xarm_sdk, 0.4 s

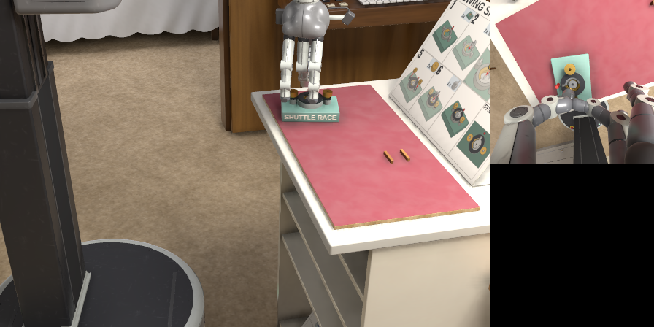R 551 -2 104, 4 3 -100, -24 -97 -4, 0, tips 0 -12 159, 30 99 174, 0 8 161, -30 99 174. Base. Camera 386 -1414 717, 2 86 -51, 100 -2 -1
arm.set_servo_cartesian([551.2, -1.8, 104.3, -177.9, -1.7, -13.7])
arm.set_gripper_position(0)
arm.move_thumb(0.0, -11.5, 158.6)
arm.move_index(30.3, 99.2, 174.0)
arm.move_middle(0.0, 7.6, 160.7)
arm.move_ring(-30.3, 99.0, 174.1)
base.move(0.0, 0.0, 0.0)

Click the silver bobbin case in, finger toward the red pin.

arm.set_servo_cartesian([554.2, -12.7, 97.7, -178.2, -0.2, -3.4])
arm.move_thumb(0.0, 5.5, 146.6)
arm.move_index(30.3, 95.7, 175.2)
arm.move_middle(0.0, -19.4, 139.7)
arm.move_ring(-30.3, 96.1, 175.4)
